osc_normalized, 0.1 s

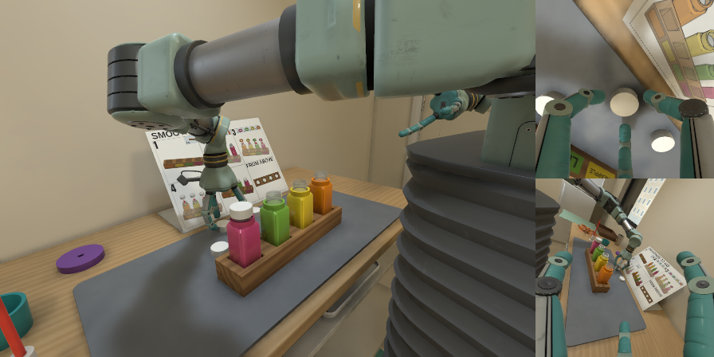R 424 -222 288, 15 99 -8, 99 -15 1, 142, tips 0 -82 147, 71 41 147, -71 41 147. L 575 301 38, 0 0 -100, 99 13 0, 58, tips 0 37 147, 32 -19 146, -32 -18 146. Base. Camera -33 446 346, 86 -40 -31, -44 -90 -5

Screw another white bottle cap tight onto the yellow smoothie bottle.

[0.000, 0.000, 0.000, 0.000, 0.000, 0.000, -1.00, 0.000, 0.000, 0.000, 0.000, 0.000, 0.000, 0.000, 0.000, 0.000, -0.001, 0.001, -0.015, 0.000, 0.000, 0.000, 0.34, 0.000, -0.019, -0.006, -0.025, 0.013, -0.006, 0.025, 0.012, -0.006, 0.000, 0.000, 0.000]
